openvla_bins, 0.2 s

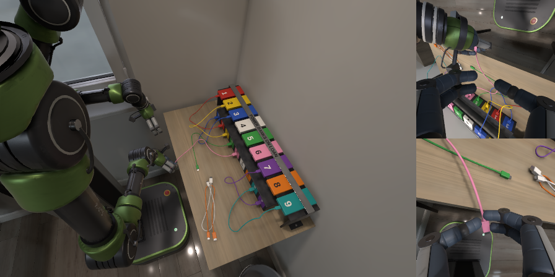R -166 136 990, 60 43 68, 50 47 -73, 6, tips 0 -14 129, 12 5 130, -12 13 130. L -233 -29 947, 39 81 43, -28 -34 90, 25, tips 0 22 129, 12 -21 131, -12 -21 131. Base. Camera 910, 1 -58 -82

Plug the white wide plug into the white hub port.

135 129 124 127 109 125 0 128 128 128 128 128 128 128 128 128 128 128 128 128 128 128 51 128 128 128 128 128 128 128 128 128 128 128 128
